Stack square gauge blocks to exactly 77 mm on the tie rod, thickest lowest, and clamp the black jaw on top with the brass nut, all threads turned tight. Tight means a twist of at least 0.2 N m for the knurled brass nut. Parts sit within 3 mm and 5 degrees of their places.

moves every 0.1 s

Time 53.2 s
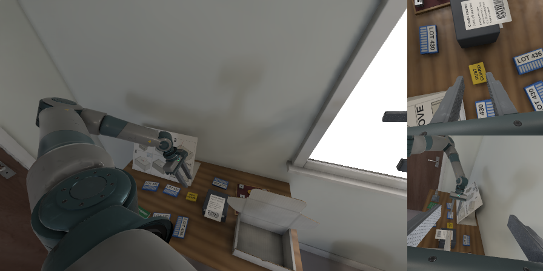C539 R595547303421533552548481585128e645591214 L481665354533593487465499406042e386560345

L571506510496501488500
L571507510496501488500e551513538
L571509510496501488500
L571509510496500488500
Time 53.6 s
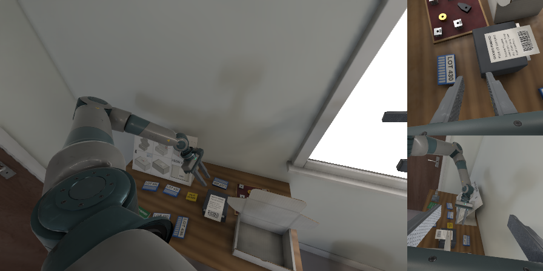C539 R595548302421533552548481585128e645591213 L508669359547586481463500407042e402565357

L570510510496500488500
L570511509496500488500
L570512510497501488500
L569512510497501489500
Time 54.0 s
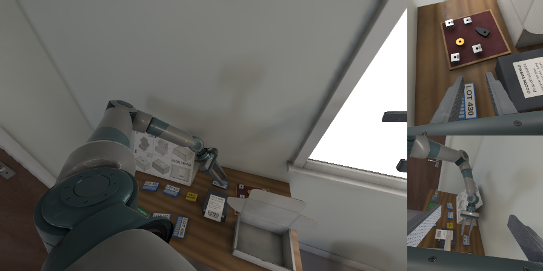C539 R595548302421533552548481585128e645591213 L531673362558578476463500407042e420572366

L566512509497501489500
L560511508496500490500
L546509506497500492500
L532506504498500494500
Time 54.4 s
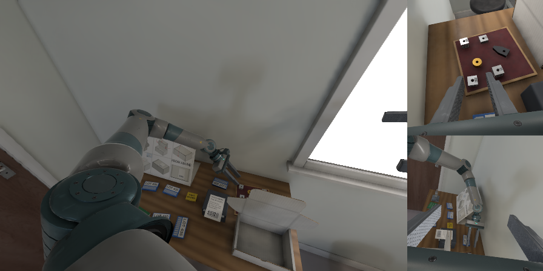C539 R595548302421533552548481585128e644591213 L550677365565571472462499408042e434584368

L516503501
hold
hold
hold
hold
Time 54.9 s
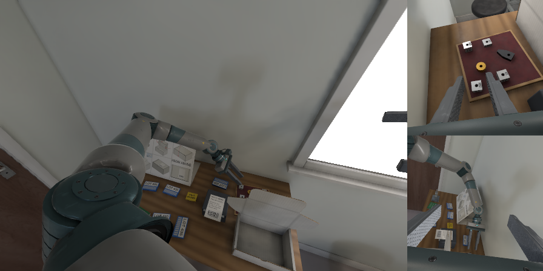C539 R595548302421533552548481585128e645591213 L553678366567569472462500408042e437587368

hold
Le500506498
Le497513495
Le494519492
L500499499e493524490
